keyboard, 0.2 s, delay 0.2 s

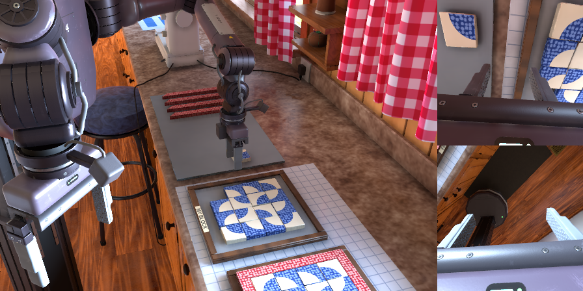R -192 402 418, 0 100 0, -44 0 -90, 110. L 29 694 1040, 1 100 -5, 28 -5 -96, 60. Base. Camera 762, -1 53 85, 100 2 0

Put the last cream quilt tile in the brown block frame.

R> w1 L> d8 f8 w31 i1
